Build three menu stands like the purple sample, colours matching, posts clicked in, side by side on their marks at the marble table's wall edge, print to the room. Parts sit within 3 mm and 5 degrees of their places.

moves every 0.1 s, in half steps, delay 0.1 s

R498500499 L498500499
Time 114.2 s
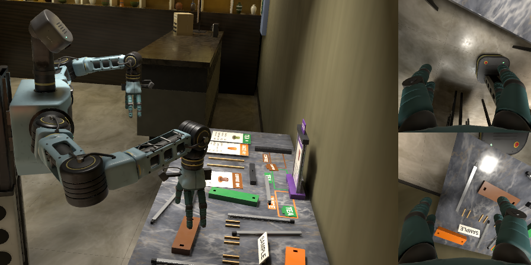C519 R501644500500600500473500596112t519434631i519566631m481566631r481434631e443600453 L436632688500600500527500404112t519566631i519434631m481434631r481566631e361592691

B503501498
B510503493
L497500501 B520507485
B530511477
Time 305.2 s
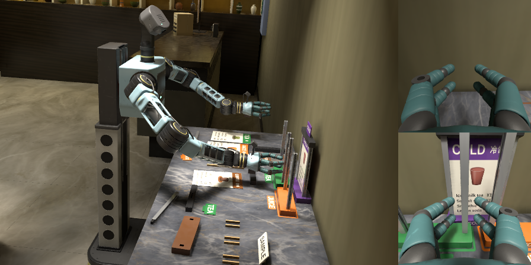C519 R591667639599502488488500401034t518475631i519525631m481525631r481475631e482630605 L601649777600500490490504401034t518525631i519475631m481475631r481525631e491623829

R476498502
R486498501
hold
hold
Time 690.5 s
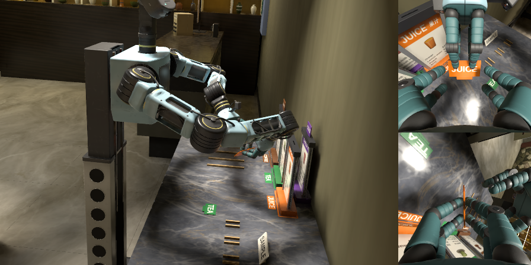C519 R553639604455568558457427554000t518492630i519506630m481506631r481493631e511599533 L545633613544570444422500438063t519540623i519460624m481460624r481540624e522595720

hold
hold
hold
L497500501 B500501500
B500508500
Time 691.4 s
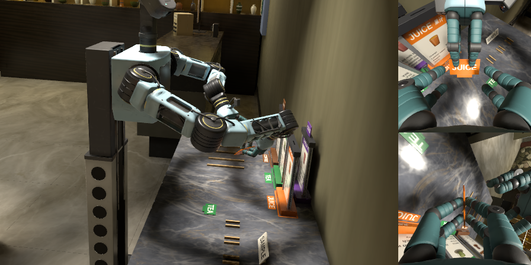C519 R554639613455568558458427553000t518492630i519506630m481506631r481493631e513599547 L546633623544571445422500438063t519540623i519460624m481460624r481540624e523595734

B499549500
B499540500
B500525500
hold
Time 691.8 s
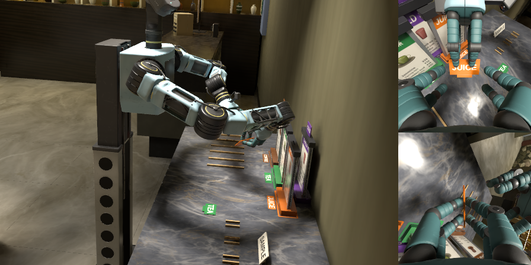C519 R556639634455569557458427554000t518492630i519506630m481506631r481493631e514599563 L548633644544570444422499438063t519540623i519460624m481460624r481540624e526595750

hold
hold
hold
hold
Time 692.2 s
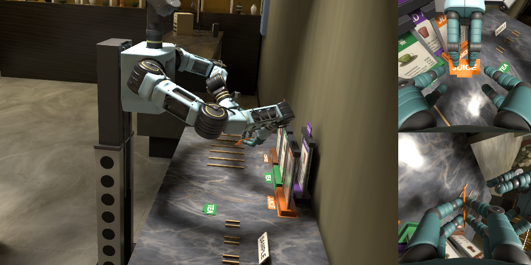C519 R556639633456568558458427553000t518492630i519506630m481506631r481493631e515599563 L548633642544571445422500438063t519540623i519460624m481460624r481540624e526595750

L499498506500500500500
hold
hold
hold
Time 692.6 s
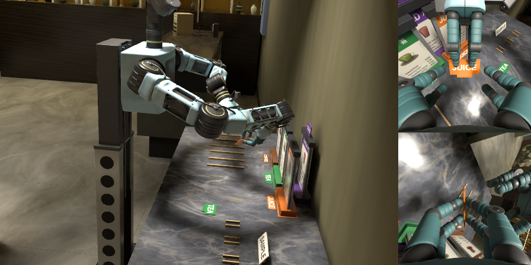C519 R556639634455568558458427554000t518492630i519506630m481506631r481493631e515599563 L548633644544571444422500438063t519540623i519460624m481460624r481540624e526595750

hold
L497500501
hold
hold
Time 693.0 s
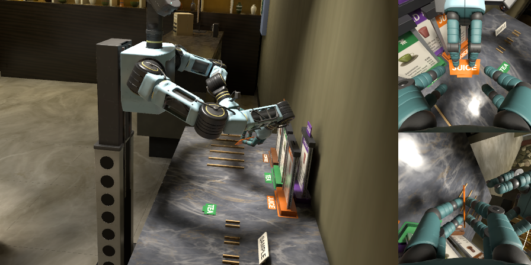C519 R556639634455568558458427554000t518492630i519506630m481506631r481493631e515599563 L548633643544571445422500438063t519540623i519460624m481460624r481540624e526595750

R509480489497492489500
R520458477492482477500t500510495i500484491m500481489
R538434464487470463500
R553422454483460453500
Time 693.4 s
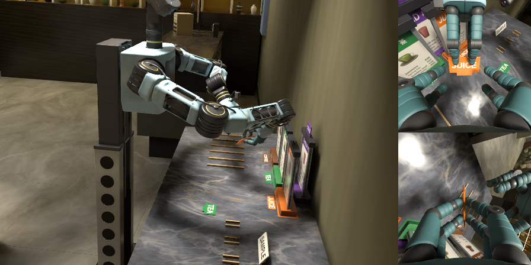C519 R558635632457572554450431553000t518492630i519506630m481506631r481493631e516595563 L548633643544571445422500438063t519540623i519460624m481460624r481540624e526595750

R567416446479454447500
R578418438476450445500
R587422432473448446500
R595426425472448448500
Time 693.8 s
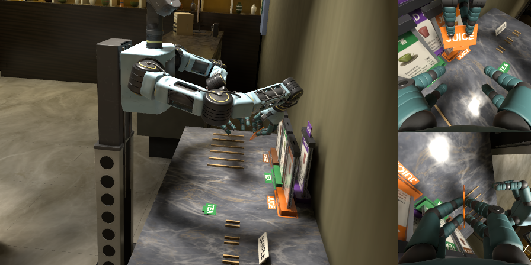C519 R569624623468588536423454543000t518492630i519506630m481506631r481492631e520584567 L548633643544571445422500438063t519540623i519460624m481460624r481540624e526595750

R603434418469448448500
R608444414467448452500
R594460422469456457500
R575476436471464465500
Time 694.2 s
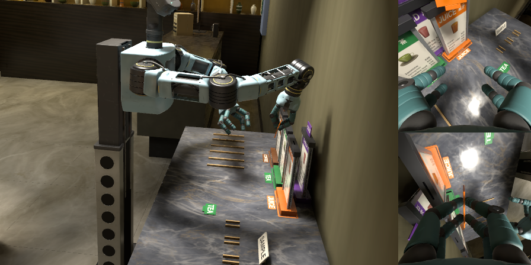C519 R586614610486598516404482524000t518492630i519506630m481506631r481492631e524573574 L548633643544571445422500438063t519540623i519460624m481460624r481540624e526595750

R550492457476474473500e505474519
R529500473483482481500
R513504485488490489500
R505502491
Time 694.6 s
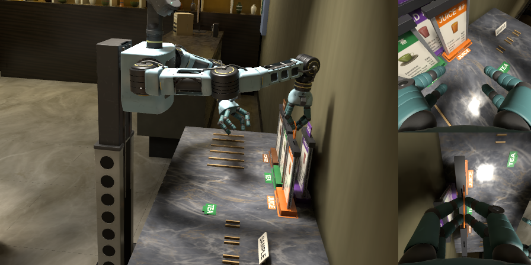C519 R595613603498600503401498511000t518492630i519506630m481506631r481492631e524570576 L548633643544571445422500438063t519540623i519460624m481460624r481540624e526595750

R500502496
hold
hold
hold
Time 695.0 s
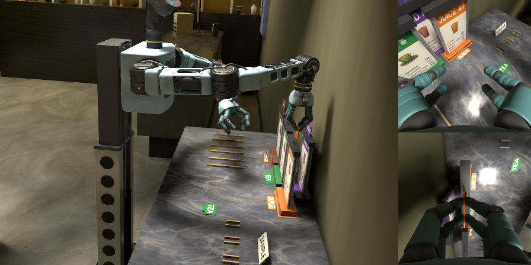C519 R595613602500600500400500510000t518492630i519506630m481506631r481492631e524570576 L548633643544571445422500438063t519540623i519460624m481460624r481540624e526595750

hold
R496502500
R496504503
R495508504502500501500
R495510504501498503500
R495512504
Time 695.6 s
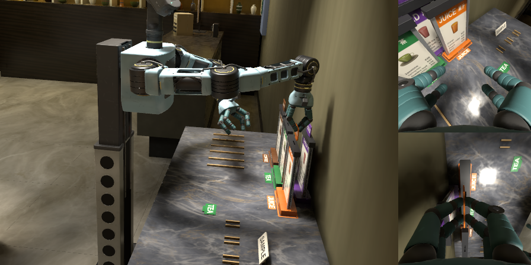C519 R595614603499600501400499510000t518492630i519506630m481506631r481492631e524570576 L548633643544571445422500438063t519540623i519460624m481460624r481540624e526595750

R495512504501498503500
R494512503501500503500
R494512503
R495514502i500485492r500520489
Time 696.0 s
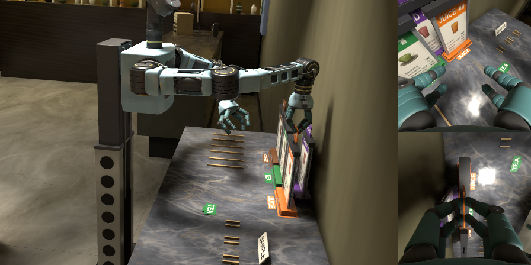C519 R595616603498600501400498509000t518492630i519506630m481506631r481492631e524571577 L548633643544571445422500438063t519540623i519460624m481460624r481540624e526595750

R496514500
R496514500
R496514500
R497514501
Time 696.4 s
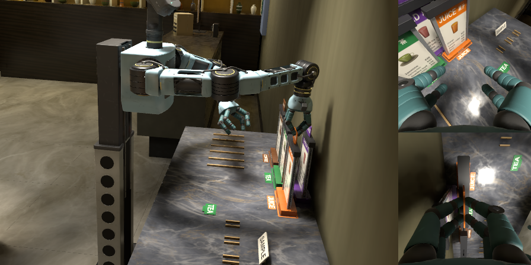C519 R595618603497600501400497509000t518492630i519506630m481506631r481493631e524572577 L548633643544571445422500438063t519540623i519460624m481460624r481540624e526595750

R498514499
R498510499
R496498500
hold
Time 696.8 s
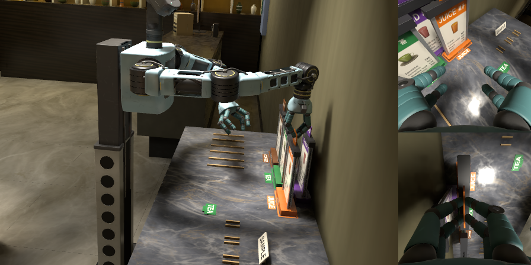C519 R595620603498600501400497509000t518493630i519506630m481506631r481493631e524573577 L548632643544571445422500438063t519540623i519460624m481460624r481540624e526595750

hold
hold
hold
hold
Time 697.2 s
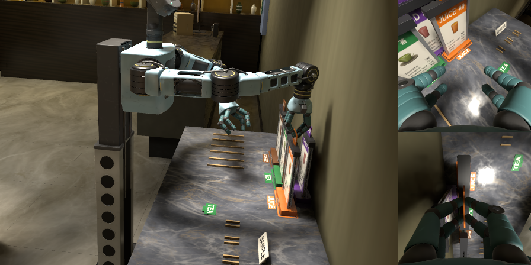C519 R595620603497600501400497509000t518493630i519506630m481506631r481493631e524573576 L548633643544571445422500438063t519540623i519460624m481460624r481540624e526595750

Rt500509496i500485493m500482490r500518490
R498500499t500504498i500493497m500491496r500509496
Rt500499500i500501500m500501500r500499500
Rt500498500i500502500m500502500r500498500
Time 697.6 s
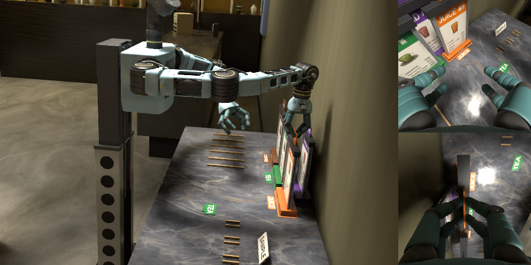C519 R595620603497600501400497509000t518492630i519507631m481507631r481492631e524573577 L548633643544571445422500438063t519540623i519460624m481460624r481540624e526595750

Rt500496500i500504500m500504500r500496500
Rt500493500i500508500m500508500r500493500
Rm500508500r500493500
Rt500496501m500506500r500495500
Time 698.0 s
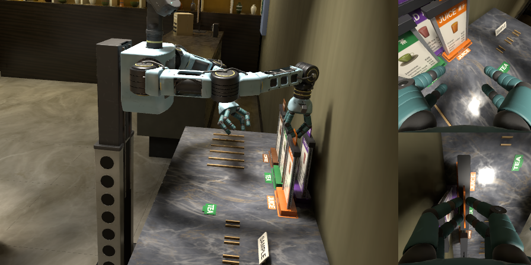C519 R595620603497600501400497509010t518486630i519512631m481512631r481487631e524573577 L548633643544571445422500438063t519540623i519460624m481460624r481540624e526595750

R496498500r500498500
R496492500m500501500
R496484500
R497470498
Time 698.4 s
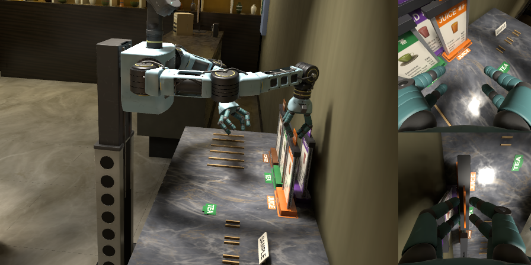C519 R595619603497600501400497509016t518484631i519516631m481516631r481484631e524573577 L548633643544571445422500438063t519540623i519460624m481460624r481540624e526595750

R498456499
R498454499
R497466501
R497480498
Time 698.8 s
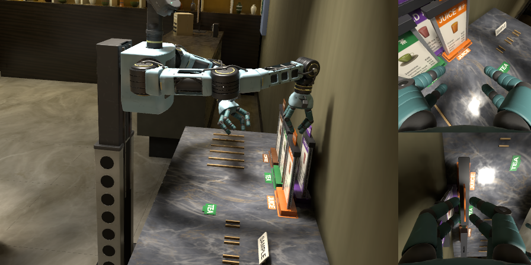C519 R595613603497600501400497509016t518484631i519516631m481516631r481484631e524570578 L548633643544571445422500438063t519540623i519460624m481460624r481540624e526595750

hold
hold
R496498500
hold
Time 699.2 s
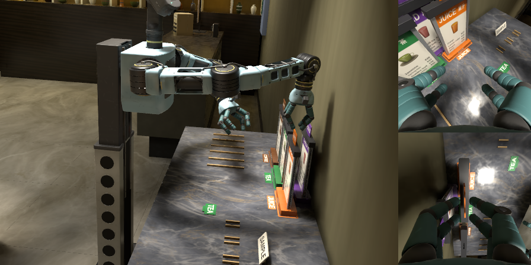C519 R595612603497600501400497509016t518484631i519516631m481516631r481484631e525569578 L548633643544571445422500438063t519540623i519460624m481460624r481540624e526595750

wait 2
R496498495
R495490472502496497500
R491484442506494494500
R486484403
R480492376
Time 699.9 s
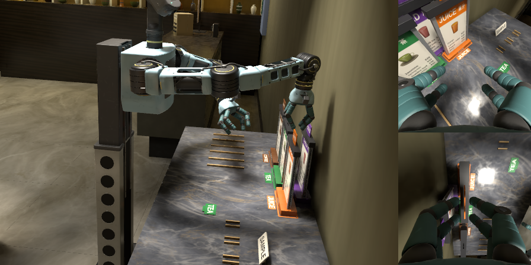C519 R595610599499600502400499507016t518484631i519516631m481516631r481484631e523569572 L548633644544571445422500438063t519540623i519460624m481460624r481540624e526595750

R480504376499502502500
R483514399497504505500
R487514438494504506500
hold
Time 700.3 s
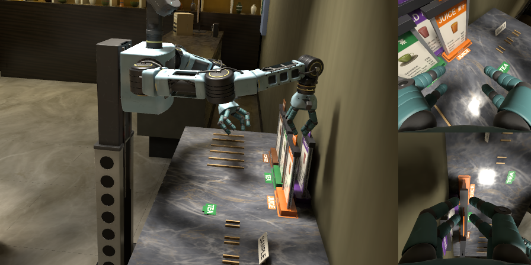C519 R592611581499600503400498508016t518484631i519516631m481516631r481484631e519571563 L548633643544571445422500438063t519540623i519460624m481460624r481540624e526595750

hold
R497500498
R498500499500502500500
hold
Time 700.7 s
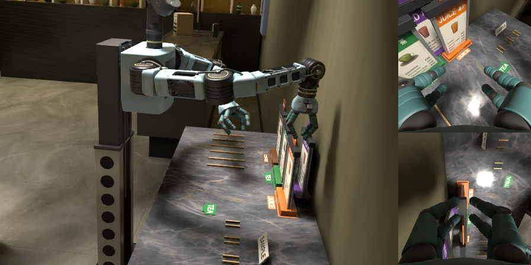C519 R592612578497600501400497509016t518484631i519516631m481516631r481484631e519571563 L548633643544571445422500438063t519540623i519460624m481460624r481540624e526595750

R497498501
hold
hold
B500494500
B500483500
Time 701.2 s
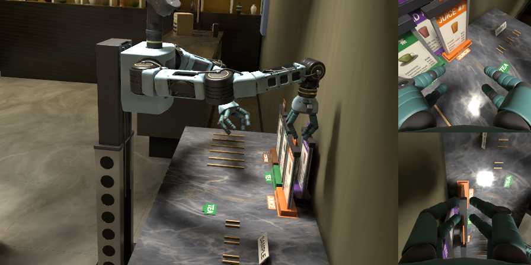C519 R592612578497600501400497509016t518484631i519516631m481516631r481484631e519571562 L548633643544571445422500438063t519540623i519460624m481460624r481540624e526595750

B501469500
R495502488 B501458500
B501448500
B501442500
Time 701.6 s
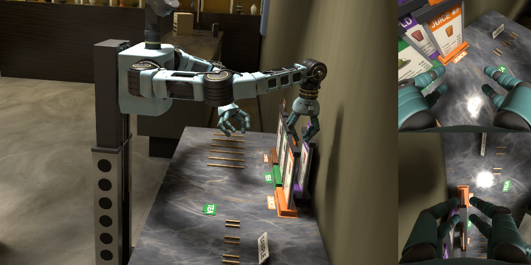C519 R590612565497600501400497509016t518484631i519516631m481516631r481484631e517571546 L547633630544571444422500438063t519540623i519460624m481460624r481540624e524595733

B502438500
B502438500
B501440500
B501444500
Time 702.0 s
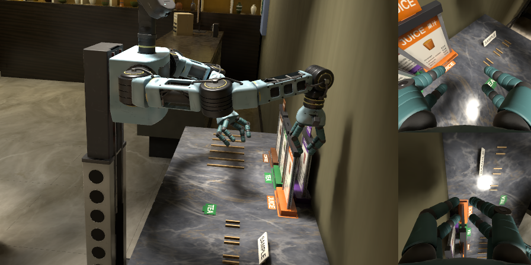C519 R588612540497600501400497509016t518484631i519516631m481516631r481484631e515571521 L544633605544571445422500438063t519540623i519460624m481460624r481540624e521595709

B501451500
B501461500
B500473500
B500486500
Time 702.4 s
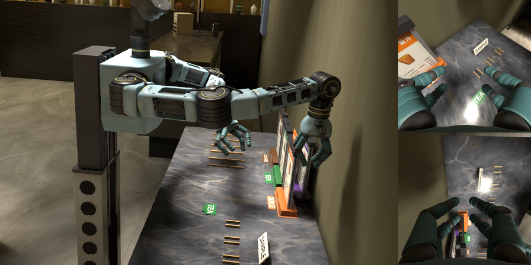C519 R585612520497600502400497509016t518484631i519516631m481516631r481484631e513571504 L542633585544571445422500438063t519540623i519460624m481460624r481540624e519595692

hold
hold
hold
hold
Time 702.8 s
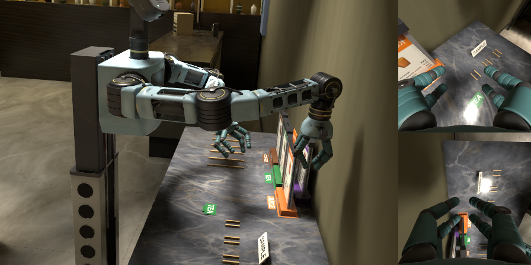C519 R585612520497600501400497509016t518484631i519516631m481516631r481484631e513571504 L542633585544571445422500438063t519540623i519460624m481460624r481540624e519595691

hold
hold
hold
hold
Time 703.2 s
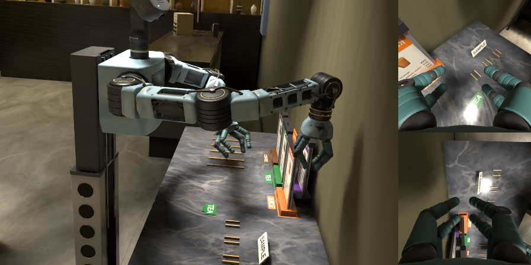C519 R585612519497600501400497509016t518484631i519516631m481516631r481484631e512571503 L542633584544571445422500438063t519540623i519460624m481460624r481540624e519595691

L493506501504490509500
L488516498508480518500
L478536494513466530500
L468556491517456539500
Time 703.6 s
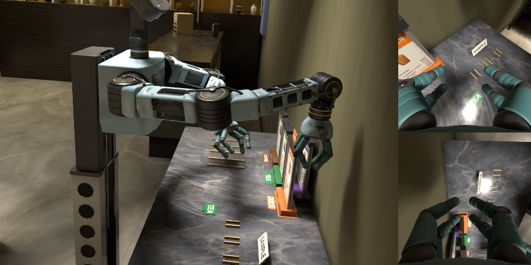C519 R585612519497600501400497509016t518484631i519516631m481516631r481484631e513571503 L541634584543574449425497434063t519540623i519460624m481460624r481540624e521596687

L458578490520448546500
L449594492521446548500
L445608496523446549500
L441616503523448549500
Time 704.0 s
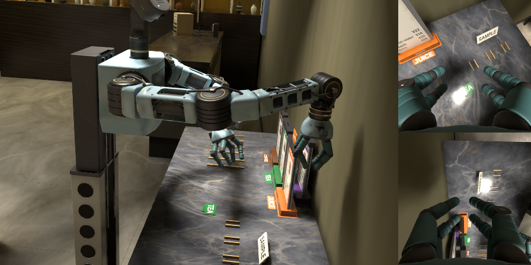C519 R585612519497600501400497509016t518484631i519516631m481516631r481484631e512571503 L535647583534588468447489416063t519540623i519460624m481460624r481540624e524604675

L442620509524450550500
L447618514527454550500
L457602515526460544500
L468578512523468536500
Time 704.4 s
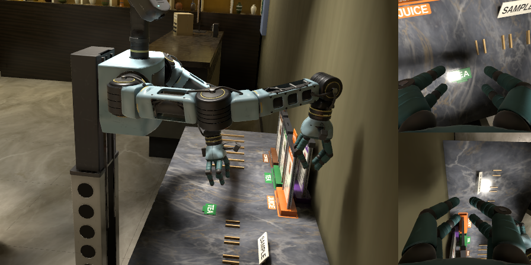C519 R585612519497600501400497509016t518484631i519516631m481516631r481484631e512571503 L526666585515598487475491404063t519540623i519460624m481460624r481540624e522613667

L479552509518476526500
L488532505514484517500
L494518503508492511500
hold
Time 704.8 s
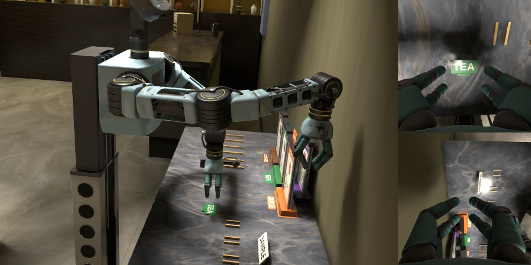C519 R585612519497600501400497509016t518484631i519516631m481516631r481484631e512571503 L523674586502600498488499401063t519540623i519460624m481460624r481540624e521616663

hold
hold
hold
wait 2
L497526501503498499500
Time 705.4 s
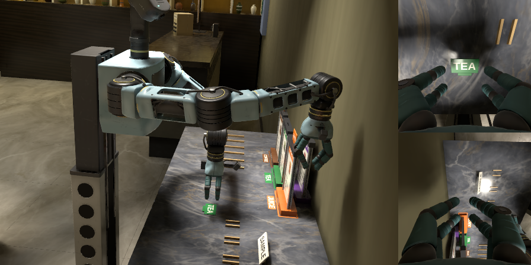C519 R585612519497600501400497509016t518484631i519516631m481516631r481484631e512571503 L522675586500600499489499401063t519540623i519460624m481460624r481540624e521616663

L496554500
L493576501
L493582501
L495566502
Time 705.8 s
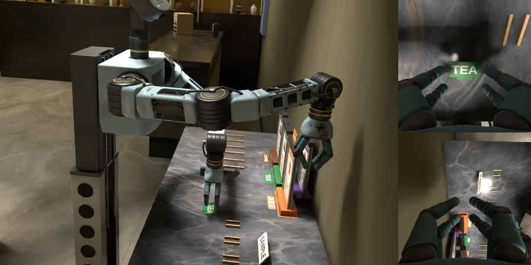C519 R585612519497600501400497509016t518484631i519516631m481516631r481484631e512571503 L522685586500600501490501400063t519540623i519460624m481460624r481540624e519619661

L495546502
L496528503
L497518501t500496495i500506493m500506493r500494493
L499514502t500494493
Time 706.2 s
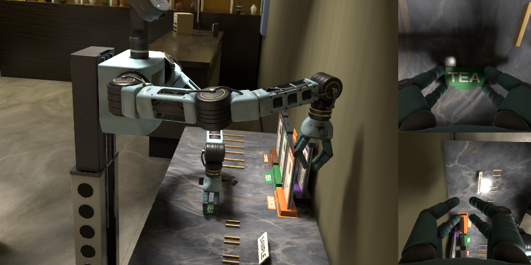C519 R585612519497600501400497509016t518484631i519516631m481516631r481484631e512571503 L522691586500600501490501400062t519539622i519461623m481461623r481539623e517620660

L499514502t500493493i500506493m500506493r500493493
Lt500498498i500499500m500499500r500500501
Lt500498501i500505501m500505501r500496501
Lt500495500i500510499m500510499r500491499
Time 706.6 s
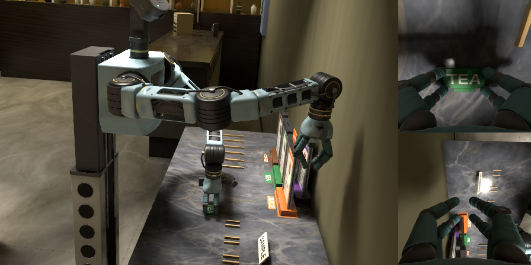C519 R585612519497600501400497509016t518484631i519516631m481516631r481484631e513571503 L522692586500600501490501401057t519536619i519463619m481463619r481536619e517621660

Lt500493499i500514497m500513498r500489498
L498504503t500493499i500513497
L498496503
L498484503r500488498
L497470501m500512498
L497458501
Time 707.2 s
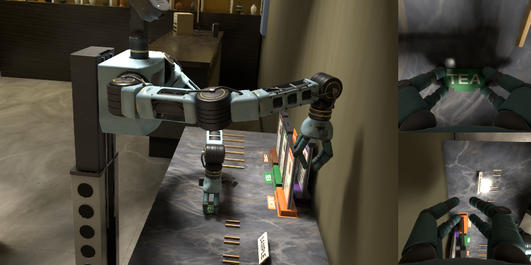C519 R585612519497600501400497509016t518484631i519516631m481516631r481484631e513571503 L522691586500600501490501400057t519536619i519463619m481463619r481536619e518620661

L497454501
L498462499
L500474500
hold
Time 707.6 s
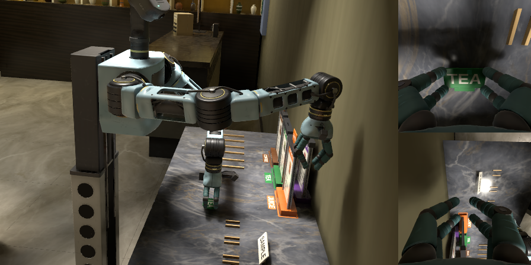C519 R585612519497600501400497509016t518484631i519516631m481516631r481484631e512571503 L521684586500600500490500400057t519536619i519463619m481463620r481536619e519618661

hold
hold
hold
R483498527
R468498553
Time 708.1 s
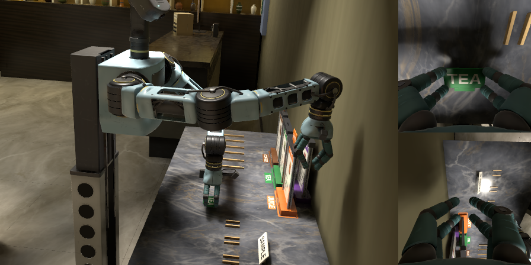C519 R585612519497600501400497509016t518484631i519516631m481516631r481484631e512571503 L522683586500600501490501400057t519536619i519463619m481463620r481536619e519618661

R448498588
R435498612
R424498627
R421498632
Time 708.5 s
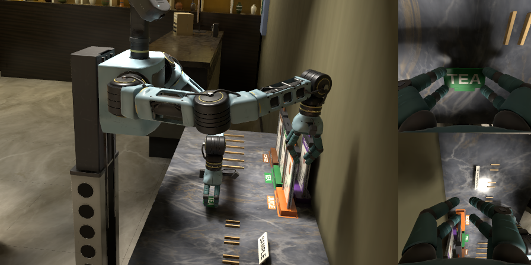C519 R578612532498600501400498509016t518484631i519516631m481516631r481484631e511574500 L522683586500600501490501400057t519536619i519463619m481463620r481536619e519618661

R430498617e508508511
R443498594e508504514
R462500559e508502514 L497500501
R480500532e506502510
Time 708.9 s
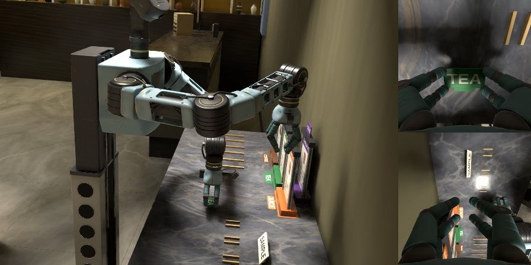C519 R568612549498600501400498510016t518484631i519516631m481516631r481484631e512575502 L522683586500600501490501400057t519536619i519463619m481463620r481536619e519618661

Re503502506
hold
hold
hold
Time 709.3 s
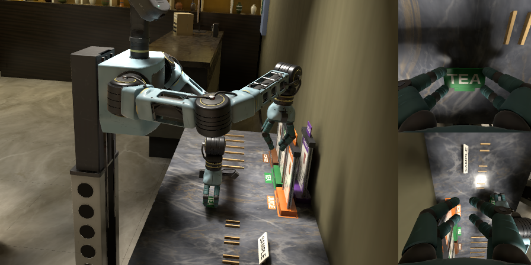C519 R567612552497600501400497509016t518484631i519516631m481516631r481484631e512575502 L521684586500600501490501400057t519536619i519463619m481463620r481536619e519618661

B500505500
B500514500
B499525499
B499536499
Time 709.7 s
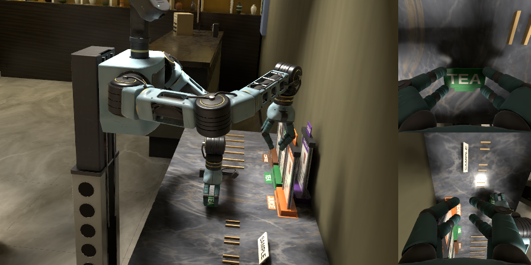C519 R567612555497600502401497510016t518484631i519516631m481516631r481484631e513575507 L522684590500600501490501401057t519536619i519463619m481463620r481536619e520618666

B499545499
B499553499
B498559499
B498564499
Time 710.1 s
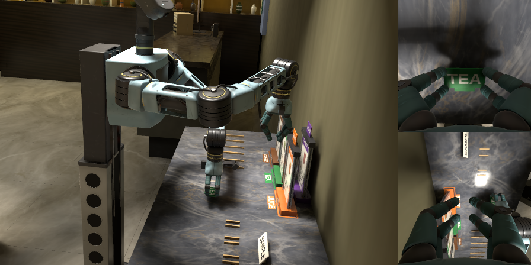C519 R570612577497600501401497510016t518484631i519516631m481516631r481484631e515575528 L524684611500600501490501401057t519536619i519463619m481463620r481536619e522618687

B498567499
B499569499
B499569499
B499567499
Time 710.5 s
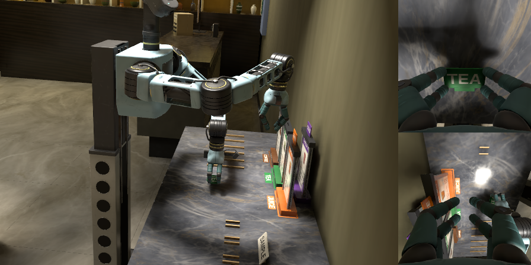C519 R572612605497600501401497510016t518484631i519516631m481516631r481484631e517575555 L527684639500600501489501401057t519536619i519463619m481463620r481536619e525618715

B498564499
B498559499
B499553499
B499545499
